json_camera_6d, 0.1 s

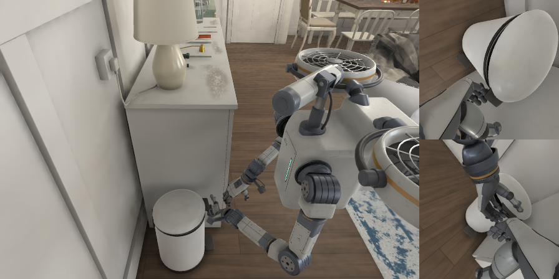R 135 298 1238, 13 72 69, -96 27 -10, 70, tips 15 4 124, 21 90 126, 4 89 125, -12 90 121, -28 92 108. L 4 296 1211, -34 -55 77, 21 -84 -50, 50, tips 15 -14 125, 21 -80 126, 4 -79 125, -12 -80 122, -27 -82 109. Camera 1360, 2 -80 -60
{"right": {"position": [0.135, 0.298, 1.238], "rotation": [0.258, 0.644, -0.720, -0.958, 0.270, -0.102], "gripper": 0.070, "thumb": [0.015, 0.004, 0.124], "index": [0.021, 0.090, 0.126], "middle": [0.004, 0.089, 0.125], "ring": [-0.012, 0.090, 0.121], "little": [-0.028, 0.092, 0.108]}, "left": {"position": [0.004, 0.296, 1.211], "rotation": [-0.916, 0.011, -0.402, 0.210, -0.838, -0.503], "gripper": 0.050, "thumb": [0.015, -0.014, 0.125], "index": [0.021, -0.080, 0.126], "middle": [0.004, -0.079, 0.125], "ring": [-0.012, -0.080, 0.122], "little": [-0.027, -0.082, 0.109]}}

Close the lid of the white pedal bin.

{"right": {"position": [0.134, 0.299, 1.238], "rotation": [0.259, 0.644, -0.720, -0.957, 0.271, -0.102], "gripper": 0.070, "thumb": [0.015, 0.004, 0.124], "index": [0.021, 0.089, 0.126], "middle": [0.004, 0.089, 0.125], "ring": [-0.012, 0.090, 0.121], "little": [-0.028, 0.092, 0.108]}, "left": {"position": [0.006, 0.318, 1.225], "rotation": [-0.916, 0.012, -0.401, 0.209, -0.840, -0.501], "gripper": 0.050, "thumb": [0.015, -0.014, 0.125], "index": [0.021, -0.079, 0.125], "middle": [0.004, -0.079, 0.125], "ring": [-0.012, -0.080, 0.122], "little": [-0.027, -0.082, 0.109]}}
